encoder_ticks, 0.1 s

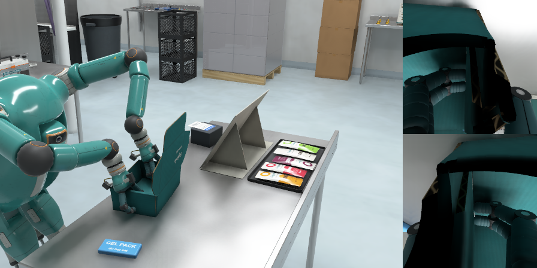R joints 94 56 -85 115 55 -77 1, 516 -144 12, 42 -9 -90, 8 100 -6, 8, tips 0 -12 128, 12 13 129, -12 12 131. L joints 127 43 -124 111 65 -48 14, 527 99 22, 44 3 -90, 3 100 5, 5, tips 0 10 126, 12 -12 128, -12 -12 130. Torso joints 438. Base. Camera 1009 -1303 797, -21 90 -37, 97 23 1
3115,2684,1078,3354,2671,1168,2055,8,0,-12,128,12,13,129,-12,12,131,3494,2540,634,3309,2790,1504,2206,5,0,10,126,12,-12,128,-12,-12,130,438,0,0,2048

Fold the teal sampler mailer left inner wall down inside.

3110,2680,1070,3357,2646,1166,2069,6,0,-12,128,12,13,129,-12,11,130,3479,2527,632,3307,2768,1495,2230,0,0,-5,117,12,-3,124,-12,5,119,436,0,0,2048
